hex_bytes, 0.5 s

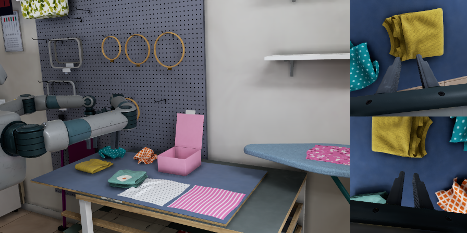R -357 525 1839, -12 99 -9, 52 14 84, 20. L -499 536 1903, 0 99 -11, -53 -9 -85, 37. Base. Camera 657, -1 20 98, 100 4 0

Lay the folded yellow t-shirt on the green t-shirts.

5306946D86E679E803D7F904B3D79996B785824A67800800800
